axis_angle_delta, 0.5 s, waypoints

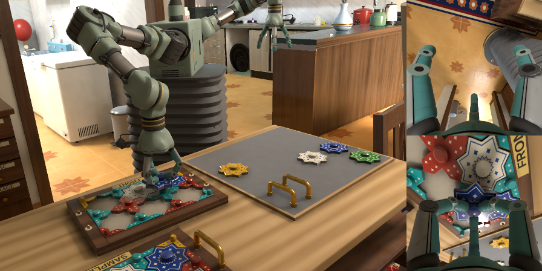R 105 -656 62, 1 0 -100, 26 97 0, 21, tips 0 -19 131, 15 8 131, -16 9 132. L 420 242 299, 0 0 -100, 0 -100 0, 142, tips 0 82 147, 71 -41 147, -71 -41 147. Base. Camera 395 -1505 507, -18 92 -34, 98 17 -6

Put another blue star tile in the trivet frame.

right position: -13.7 -6.9 -1.5; rotation: 0.00 0.03 -1.00 12.8; gripper: 0.6; thumb: 0.0 0.4 -0.2; index: -0.7 -0.3 -0.4; middle: 0.8 -0.4 -0.4
left position: 0.0 0.0 0.0
base: 0.0 0.0 0.0
